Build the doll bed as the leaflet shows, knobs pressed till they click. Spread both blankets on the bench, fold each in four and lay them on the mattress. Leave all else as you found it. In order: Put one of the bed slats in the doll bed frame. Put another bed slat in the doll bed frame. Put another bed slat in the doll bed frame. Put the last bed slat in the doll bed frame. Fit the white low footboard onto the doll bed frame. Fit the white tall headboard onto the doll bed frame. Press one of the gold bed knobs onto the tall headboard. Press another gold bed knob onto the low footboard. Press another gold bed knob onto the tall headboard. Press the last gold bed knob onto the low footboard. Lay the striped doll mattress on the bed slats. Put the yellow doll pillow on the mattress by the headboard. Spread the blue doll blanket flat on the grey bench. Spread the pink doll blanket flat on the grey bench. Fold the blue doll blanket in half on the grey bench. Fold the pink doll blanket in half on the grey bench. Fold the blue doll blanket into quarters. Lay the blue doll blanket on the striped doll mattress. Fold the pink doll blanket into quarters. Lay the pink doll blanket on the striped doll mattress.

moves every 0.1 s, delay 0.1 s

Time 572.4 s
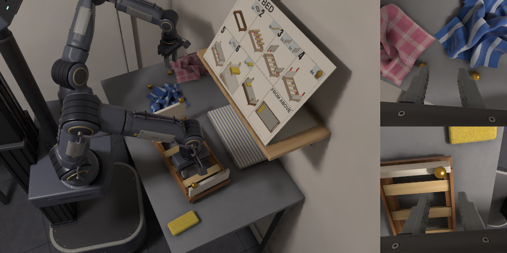C554 R503770399500600500413500451037e435675387 L481785550500600500441500419038e406704565

L495529526500487500500
L496532520500487500500
L497526512500490500500
L497519507501493500500
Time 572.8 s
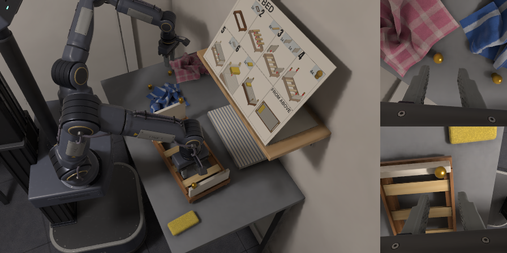C554 R504770399500600500413500451037e435675387 L479795559500600500454500411038e406708568

L498509503
L499502500500499500500
hold
hold
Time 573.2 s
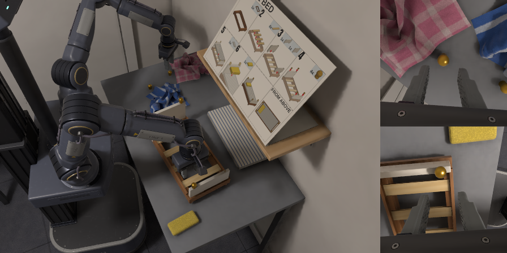C554 R504770399500600500413500451037e435675387 L478800561500600500460500408038e407710569

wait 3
L500499498
hold
L499499499
hold
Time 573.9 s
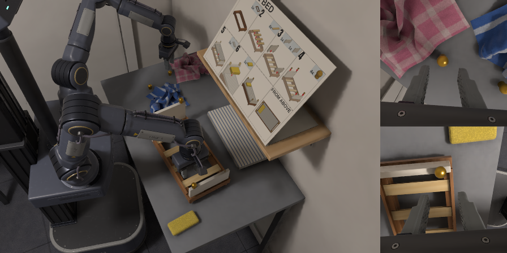C554 R504770399500600500413500451037e435675387 L479800561500600500460500408038e407710569

hold
L499505499500500500495
L499512499500500500492
L499519500
L500521500e505514506
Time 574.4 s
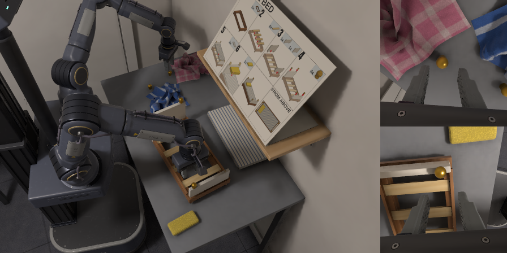C554 R504770399500600500413500451037e435675387 L478805561500600500460500408030e408712569

L499522500
L499519500
L499514500
L500509499
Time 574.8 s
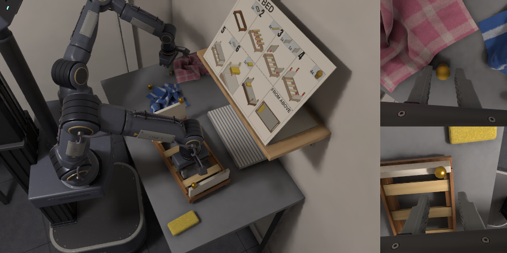C554 R504770399500600500413500451037e435675387 L478813561499600500460500408030e410717571

hold
hold
hold
L499499500500500499470
hold
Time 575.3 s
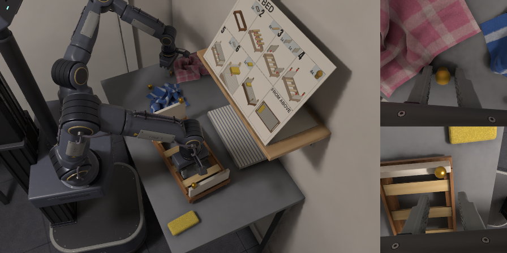C554 R504770399500600500413500451037e435675387 L479814561500600500460500408030e411717571

hold
hold
hold
L499499499
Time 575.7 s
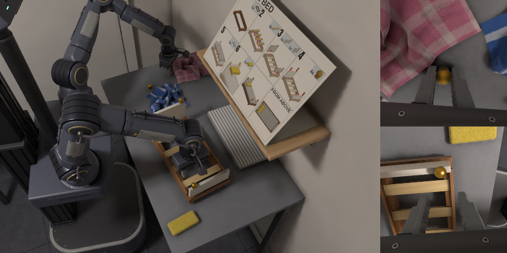C554 R504770399500600500413500451037e435675387 L478814561500600500460500408019e410717571

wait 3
L499493499
L499485499
L498472498
L497462496e491481493
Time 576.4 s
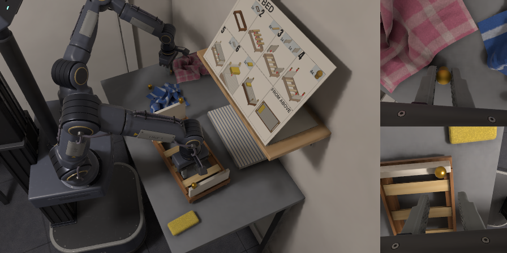C554 R504770399500600500413500451037e435675387 L478810561501600500460500408019e410715571

L496458491500501500500e490479491
L495460485500503501500e491480490
L494465476500505501500e493481489
L493469468500507500500
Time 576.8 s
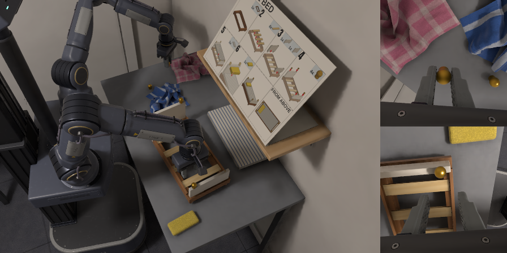C554 R503770399500600500413500451037e435675387 L477792555500600500456500410019e405705566

L492472462500508500500
L492475460500509500500
L493476460500509500500
L492475460500509500500e500488489
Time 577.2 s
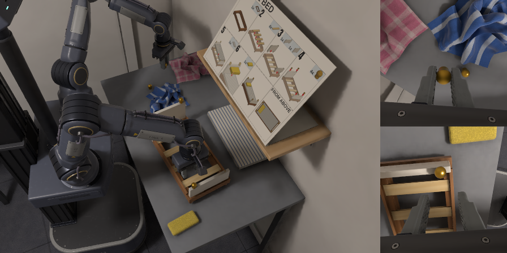C554 R504770399500600500413500451037e435675387 L474782539500600500446500416019e403697560

L492475460500509500500
L492476459499510500500
L492477458499509500500
L492479458500507500500
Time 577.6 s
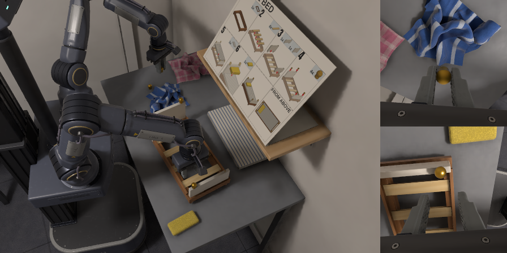C554 R504770399500600500413500451037e435675387 L472773525500600500436500423019e403693557

L493482456500505500500
L494486455500504500500e515498491
L494490455e519501492
L494492454
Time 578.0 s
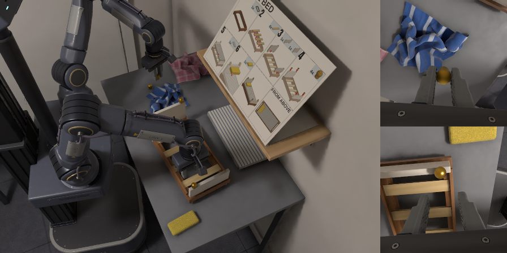C554 R504771399500600500413500451037e435675387 L469766504501600501431501428019e408690551

L493493454
L493493454
L494493454
L494494454e528503482
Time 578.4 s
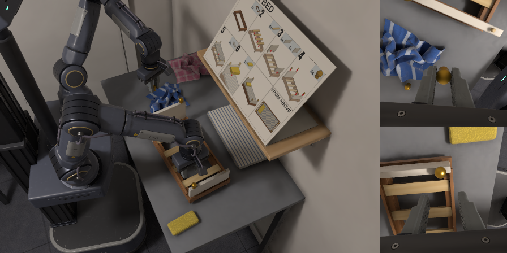C554 R504770399500600500413500451037e435675387 L467764488500600501431501428019e415689546

L495498461
L495503467
L496508474
L498511481
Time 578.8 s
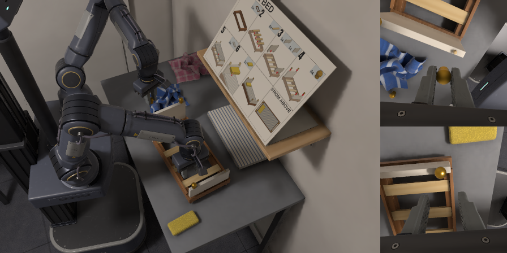C554 R504771399500600500413500451037e435675387 L466764472500600501431501428019e425690539

L499510489
L499507493
hold
hold
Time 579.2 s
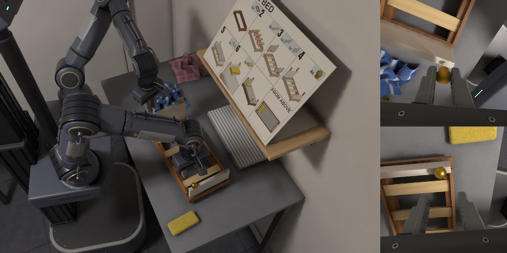C554 R504771399500600500413500451037e435675387 L465767467500600500431500428019e430692535

hold
hold
hold
L499500501
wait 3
L499501501
L499502501
L499504500
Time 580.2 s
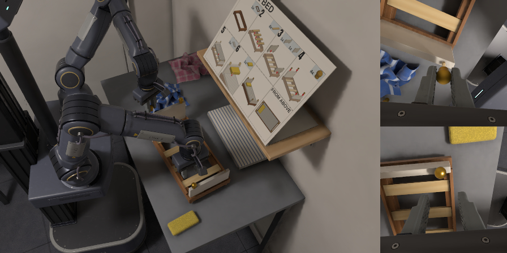C554 R504771399500600500413500451037e435675387 L465768468500600500431501428019e430692536

L499506500
L499508500
L499508500
L498507500
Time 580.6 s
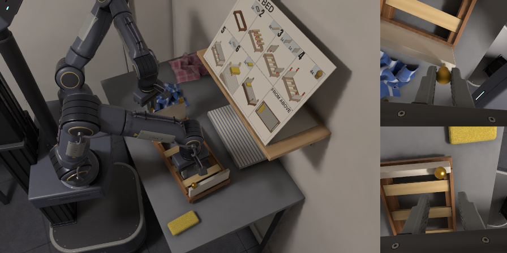C554 R504771399500600500413500451037e435675387 L466770468500600500431501428019e431692535

L498505500
L499504501
L500503501
L499503500
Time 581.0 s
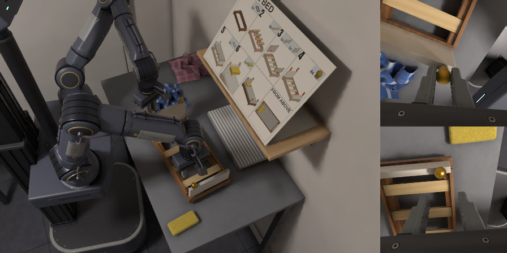C554 R504771399500600500413500451037e435675387 L465773468500600500431500428019e432693535

L499503500
L499503500
L499502500
L499501500
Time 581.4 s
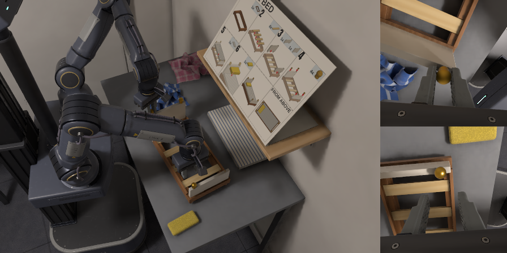C554 R504771399500600500413500451037e435675387 L465774468500600500431501428019e433693535

hold
L499500500
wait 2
L499500500
hold
L499501501
L499503501
L499504501
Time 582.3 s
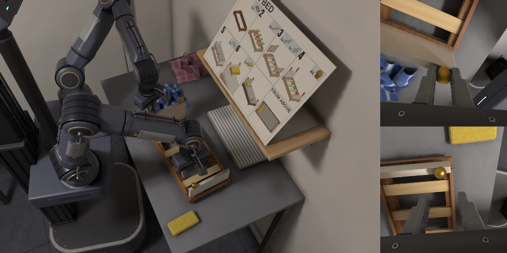C554 R504770399500600500413500451037e435675387 L465775468501600500431500428019e433694535

L499505500
L499506501e505505502
L499507501
L499508501
